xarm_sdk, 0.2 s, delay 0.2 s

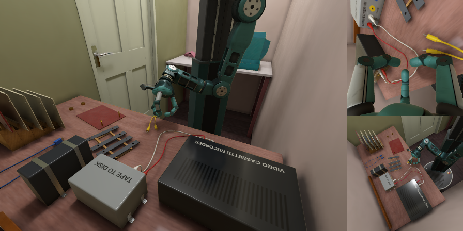R 153 -378 85, 61 -25 -76, -60 48 -64, 23, tips 0 -20 136, 17 10 136, -17 10 136. Base. Camera 716 -497 438, -82 25 -52, 29 96 1
arm.set_servo_cartesian([153.1, -377.8, 84.9, -139.9, 8.0, -121.5])
arm.set_gripper_position(131)
arm.move_thumb(0.0, -19.9, 136.4)
arm.move_index(17.1, 9.9, 136.0)
arm.move_middle(-16.8, 9.7, 136.1)
base.move(0.0, 0.0, 0.0)

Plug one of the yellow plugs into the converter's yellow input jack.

arm.set_servo_cartesian([115.5, -423.2, 46.9, -148.3, 1.1, -114.9])
arm.set_gripper_position(133)
arm.move_thumb(0.0, -19.6, 136.5)
arm.move_index(17.2, 10.2, 136.1)
arm.move_middle(-16.7, 9.6, 135.7)
base.move(0.2, 0.0, 0.0)
